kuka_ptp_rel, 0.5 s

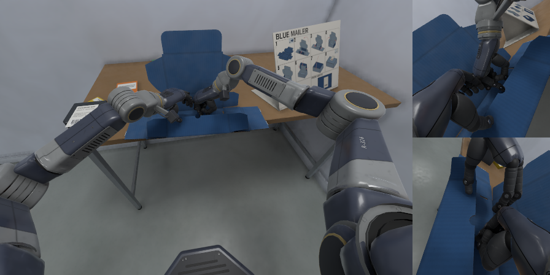R joints 27 91 -88 60 113 -61 -41, 609 -72 816, 3 2 -100, 38 92 2, 0, tips 21 44 81, 17 49 125, 6 44 74, -10 40 66, -22 39 60. L joints 32 74 -73 93 55 -49 22, 586 1 864, 31 -26 -91, -71 58 -41, 56, tips 14 -12 125, 21 -83 126, 4 -83 125, -12 -84 121, -28 -85 109. Torso joints 379. Base. Head -8 48. Camera 102 -11 1240, 67 -10 -74, -14 -99 0

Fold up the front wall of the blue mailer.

R: PTP_REL {A1 0.43, A2 0.22, A3 -0.04, A4 0.92, A5 -0.11, A6 0.25, A7 0.48}
R: SET_index({index_x 0.1, index_y -0.9, index_z -0.1})
L: PTP_REL {A1 2.65, A2 1.58, A3 2.45, A4 5.89, A5 2.64, A6 -2.29, A7 -0.27}
L: GRIP(49.1)
L: SET_thumb({thumb_x 0.0, thumb_y 1.1, thumb_z -0.7})
